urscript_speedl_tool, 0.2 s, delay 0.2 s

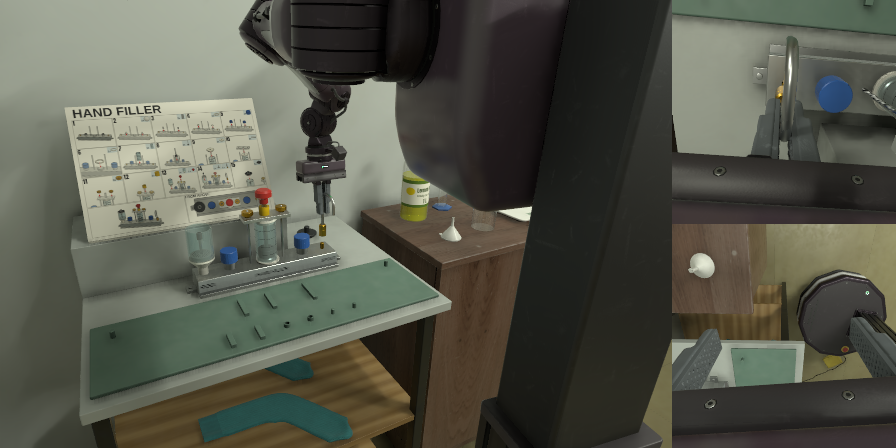R 428 169 1003, 0 100 -1, 54 -1 -84, 110. L -29 387 1024, 5 99 -10, -89 0 -45, 6. Camera 531, 0 39 92, 100 -1 0

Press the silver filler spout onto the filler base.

speedl(in_tool([0.000, 0.000, 0.000, 0.00, 0.00, 0.00]), a=5) # right
rq_move(0) # right
speedl(in_tool([0.000, 0.000, 0.000, 0.00, 0.00, 0.00]), a=5) # left
rq_move(255) # left
